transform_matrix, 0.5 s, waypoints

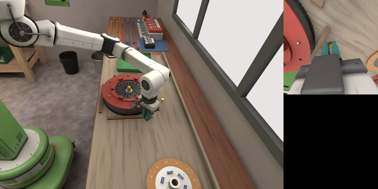R 813 -51 73, 0 0 -100, 75 -66 0, 13. Base. Camera 750 -564 696, 4 73 -68, 100 0 6
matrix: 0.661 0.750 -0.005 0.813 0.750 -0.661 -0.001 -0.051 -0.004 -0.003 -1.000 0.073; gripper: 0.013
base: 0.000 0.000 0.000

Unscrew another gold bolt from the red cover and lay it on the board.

matrix: 0.659 0.752 -0.003 0.812 0.752 -0.659 -0.001 -0.050 -0.003 -0.002 -1.000 0.061; gripper: 0.024
